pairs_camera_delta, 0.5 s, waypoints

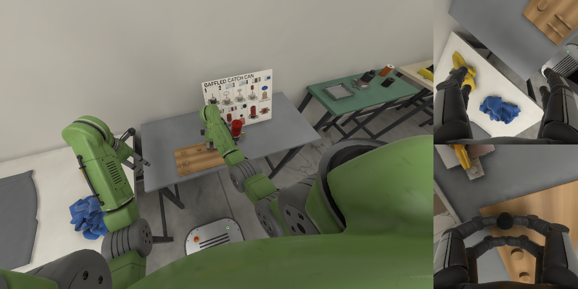R -30 0 869, 0 54 84, 4 84 -54, 19, tips 18 -18 131, 18 17 130, -18 7 126, -18 -6 126. L -360 53 622, -10 32 94, 81 57 -11, 126, tips 18 74 147, 18 -74 147, -18 -74 147, -18 74 147. Base. Head -17 57. Camera 750, 0 -54 -84

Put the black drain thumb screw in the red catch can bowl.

R: position x=+18 y=-32 z=-43 rotation rx=+10.5 ry=-10.1 rz=-12.6 grip=-14 thumb thumb_x=+0 thumb_y=+3 thumb_z=-1 index index_x=+0 index_y=-5 index_z=-2 middle middle_x=+0 middle_y=+6 middle_z=+3 ring ring_x=+0 ring_y=-5 ring_z=+3 | L: position x=+0 y=+0 z=+0 | base forward=+0 left=+0 turn_left=+0.0
